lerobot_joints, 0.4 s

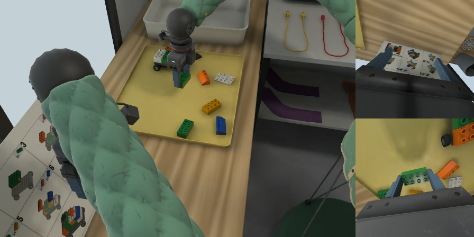R joints 120 46 -120 113 -74 75 76, 712 -212 79, 0 0 -100, -28 -96 0, 62. L joints 119 51 -99 96 109 -101 45, 774 322 288, 0 0 -100, 0 100 0, 110. Torso joints 451. Camera 539 631 780, 15 -67 -73, -98 -20 -3
{"right_j1.pos": 120.4, "right_j2.pos": 46.2, "right_j3.pos": -120.3, "right_j4.pos": 112.9, "right_j5.pos": -73.9, "right_j6.pos": 75.5, "right_j7.pos": 75.6, "right_grip.pos": 57, "left_j1.pos": 118.6, "left_j2.pos": 51.3, "left_j3.pos": -99.0, "left_j4.pos": 95.9, "left_j5.pos": 108.8, "left_j6.pos": -101.3, "left_j7.pos": 45.1, "left_grip.pos": 100, "t1.pos": 451.5}

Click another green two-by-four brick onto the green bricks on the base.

{"right_j1.pos": 121.6, "right_j2.pos": 52.4, "right_j3.pos": -121.8, "right_j4.pos": 107.5, "right_j5.pos": -74.3, "right_j6.pos": 78.8, "right_j7.pos": 58.7, "right_grip.pos": 46, "left_j1.pos": 118.7, "left_j2.pos": 51.3, "left_j3.pos": -99.0, "left_j4.pos": 95.8, "left_j5.pos": 108.8, "left_j6.pos": -101.4, "left_j7.pos": 45.1, "left_grip.pos": 100, "t1.pos": 450.4}
